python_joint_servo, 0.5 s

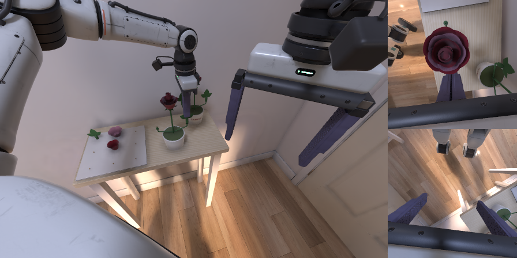R joints 113 13 -82 94 -66 100 -95, 372 0 300, 0 0 -100, 0 100 0, 128. L joints -60 146 47 78 120 -73 -17, 548 276 159, 0 1 -100, 73 68 1, 1. Torso joints 356. Base. Camera 143 37 521, 64 33 -69, 45 -89 0
right.servo_j([1.980, 0.226, -1.436, 1.649, -1.149, 1.752, -1.652])
right.gripper.move(0.128)
left.servo_j([-1.046, 2.548, 0.822, 1.354, 2.099, -1.281, -0.305])
left.gripper.move(0.001)
torso.move(0.356)
base.move(0.000, 0.000, 0.000)

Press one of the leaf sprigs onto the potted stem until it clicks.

right.servo_j([1.979, 0.223, -1.438, 1.641, -1.150, 1.753, -1.656])
left.servo_j([-1.076, 2.545, 0.812, 1.357, 2.086, -1.247, -0.305])
left.gripper.move(0.000)
